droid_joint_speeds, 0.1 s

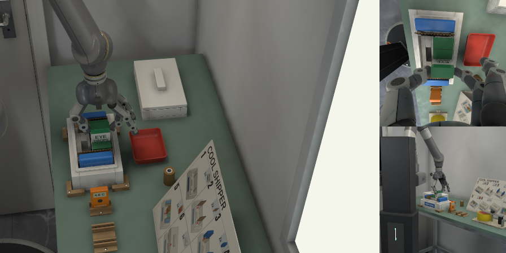R joints -21 31 -45 137 42 33 -44, 401 -131 147, 2 -1 -100, 85 -52 2, 49, tips 0 -38 175, 30 94 177, 0 34 178, -30 94 176. Torso joints 873. Base. Camera -331 -1225 1394, 51 51 -69, 74 -67 4

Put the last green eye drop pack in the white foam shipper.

[0.40, 0.24, 0.48, -0.03, 0.55, -0.30, -0.35, 0.78, 0.000, 0.000, 0.000, 0.000, 0.000, 0.000, 0.000, 0.000, 0.000, 0.000, 0.000, 0.000, 0.000, 0.000, 0.000, 0.00]
